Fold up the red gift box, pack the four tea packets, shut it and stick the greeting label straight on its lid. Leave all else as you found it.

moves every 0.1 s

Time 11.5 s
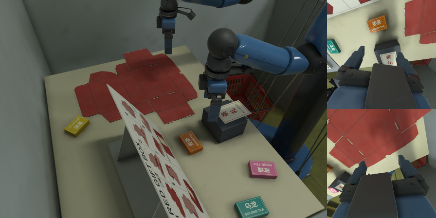C546 R509648481500600500500500600094e584601507 L541648392500600500500500600094e614614411

R500500500500500500492
R497498507500498502500 L496502508500498502500
R492495518499495505476 L490504520499496504496
R486491534498491508500 L482508536498493507500
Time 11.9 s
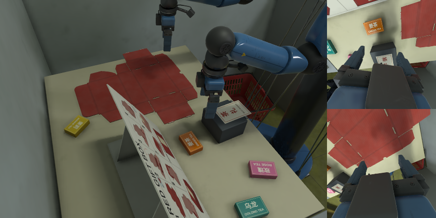C546 R507647485497600500497500600094e585602509 L539649395497600499497501600094e615614412

R479487549497488512460 L474512551498490510493
R477490548496486514500 L469514559497489511500
R477497534496485515460 L468515562497488512496
R480513507497485515500 L468515561498488513500
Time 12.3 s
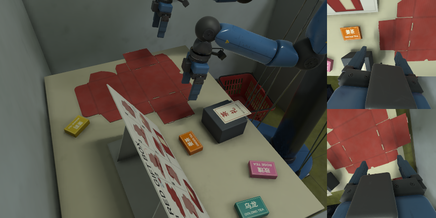C546 R496644504475596490473503596080e588605518 L525656423480598492478504598084e615614416

R484529478497485516460 L468514560498488513500
R490534465497487513460 L468509559498488512500
R493527469498490510472 L469503559498488512496
R496516482499494506500 L474497552498490511500
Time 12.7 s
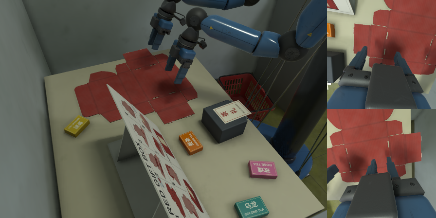C546 R492656492462590481456500590031e593607517 L511659449465592483461502592080e606612425

R499507493 L481493540499493508500
L489494523500496505500
L496497509500498502500
R501499498
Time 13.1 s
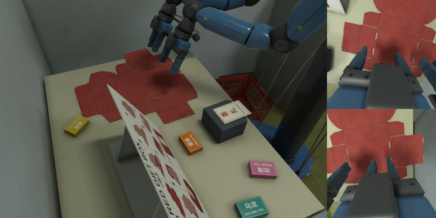C546 R492657491461590480455500589031e593608516 L507657458461590480455501589080e600609431

hold
hold
hold
B501500500
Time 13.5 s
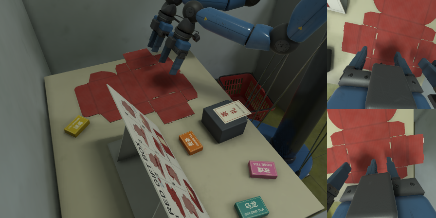C546 R492657491461590481455500589031e594608516 L507657457461590480455500589080e600609431

B505502499
B512506497
B520511495
B525514493
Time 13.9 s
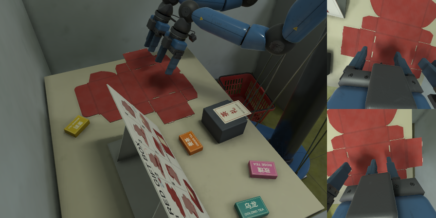C546 R487657490460590481456500590031e589608514 L502657456460590481456500590080e595609429

B528515493
B528515493
B526513493
B521511494
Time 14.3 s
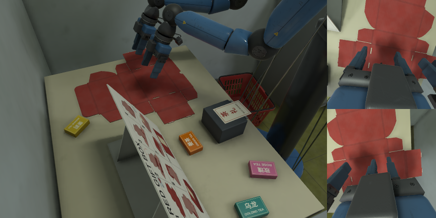C546 R474658487461590482458500591031e578608509 L488658452461590482458500591080e582609424

B514507496
B506503498
hold
hold
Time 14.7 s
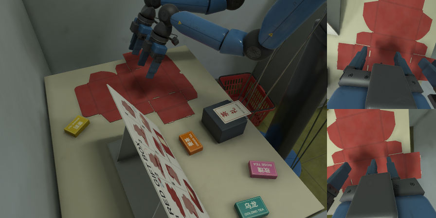C546 R472657486460590482459500591031e574608508 L486657452460590482459500591080e578609422

R502500501 L502500501 B500500500
R500506500e500506500 L500506500e500506500
R498513499e500513500 L498513499e500513500
R498514499e500515500 L498514499e500515500
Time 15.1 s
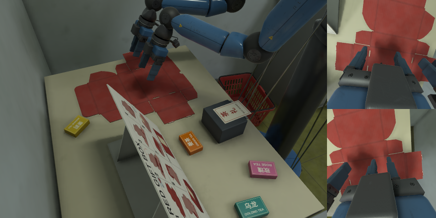C546 R472661486460590482459500591031e574610508 L486661452460590482459500591080e578612422

R500508500e500509500 L500507500e500509500
R501501500
hold
L501500500
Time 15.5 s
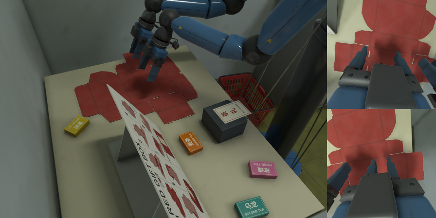C546 R472662486460590482459500591031e574613508 L486662452460590482459500591080e578614422

hold
hold
R500508500 L499507500
R501519500 L500518500
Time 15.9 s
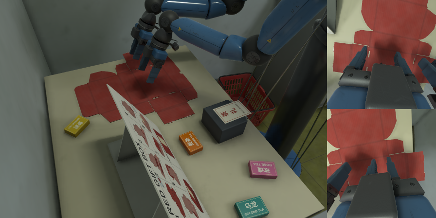C546 R472665486460590482459500591031e574613508 L486665452460590482459500591080e578614422

R501532500 L501532499
R501543499 L502544499
R501542499 L502542499
R501531500 L500531499
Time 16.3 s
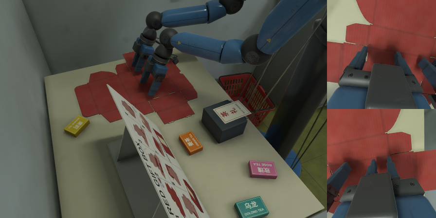C546 R472682486460590482459500591031e573612508 L486682452460590482459500591080e577614423

R500520500 L500520500
R501512500 L501512500
R501509500 L502508500
hold
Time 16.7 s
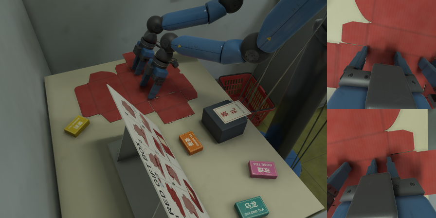C546 R472684486459589482459499591031e571611507 L486684452459589482459500591079e576613423

L501509499
hold
hold
R505509502500501498500 L504508501
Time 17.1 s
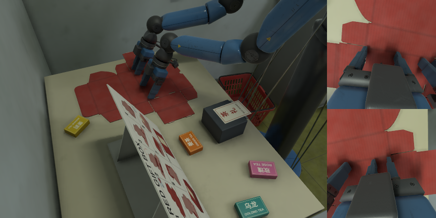C546 R472684486459589482459500591031e572611507 L486684452459589482459500591079e576613423

R510509505500503498500 L507508503501502497500
R517509509501504497500 L511508506501504497500
R524509512501506496500 L516508508501506496500
R527508514501506495500 L518508509501507496500
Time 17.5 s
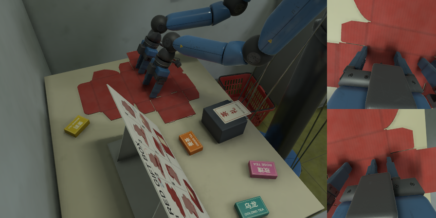C546 R478684489459590485465500594030e578614508 L489684454460590485465500594079e578614422

R527508514502506495500 L518508509501507496500
R525508514502507495500 L517508509501507496500
R525508513501507495500 L517508509501506496500
R525508513501507496500 L517508510501506496500
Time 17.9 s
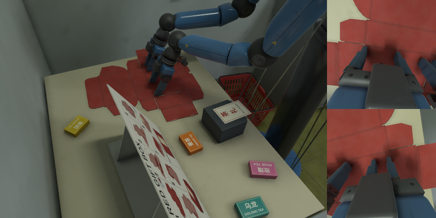C546 R487684494461592490474500597031e587617510 L495684458461592490474500597080e583616421

R526508513501507496500 L517508510501507496500
R526508513501507495500 L518508510501507496500
R526508514501507495500 L518508510501507495500
R523508512501506496500 L516508509501506495500
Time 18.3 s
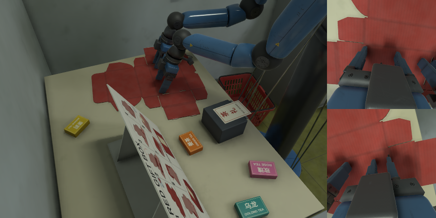C546 R496685499463593494484500599030e596619511 L501685462464593494484500599080e586617420

R520508510501505496500 L513508508501505496500
R515508508500503496500 L510508505500503497500
hold
hold
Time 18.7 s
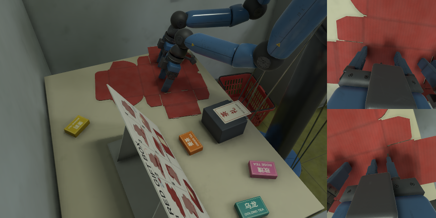C546 R500685500464593495487500599030e599620512 L503685464465593495487500599080e587617420

R506508503501501497500 L504508501500501498500
R511508505501503497500 L507507503500502497500
R517508507500504496500 L511508505500504496500
R523508509500506495500 L514508507500506496500
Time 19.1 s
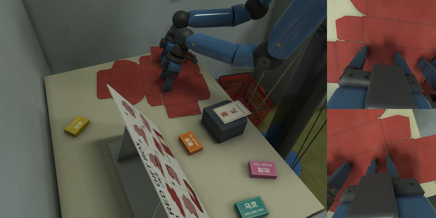C546 R503685502466594497491500600030e602620512 L505685465466594497491500600080e587617420

R526508510501507494500 L517508508500507495500
R528508510500507494500 L518508508500508495500
R528508511500507495500 L518508509500508495500
R527508511500508495500 L518508509500507495500
